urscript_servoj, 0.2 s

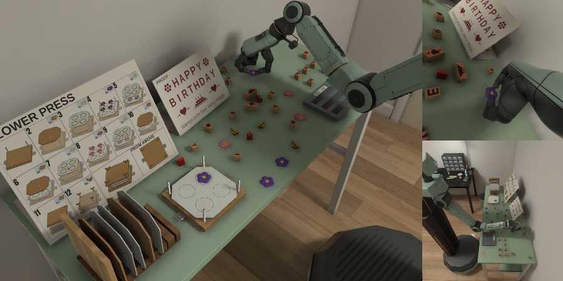R joints 6 32 86 27 -90 -45, 728 37 27, 5 -2 -100, 70 71 2, 17, tips 22 31 129, 23 81 130, 8 53 82, -14 50 72. Torso joints 535. Base. Camera -67 930 823, 55 -47 -69, -66 -75 -1
servoj([0.1028, 0.5634, 1.5053, 0.4705, -1.5784, -0.7855])
rq_move(217)
set_thumb([0.022, 0.031, 0.129])
set_index([0.023, 0.081, 0.130])
set_middle([0.008, 0.053, 0.082])
set_ring([-0.014, 0.050, 0.072])
set_torso([0.535])
set_base([0.000, 0.000, 0.0000])

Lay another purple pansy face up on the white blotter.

servoj([0.1030, 0.5687, 1.5081, 0.4711, -1.5876, -0.7811])
rq_move(225)
set_thumb([0.022, 0.032, 0.128])
set_index([0.023, 0.078, 0.129])
set_base([0.000, 0.000, 0.0001])
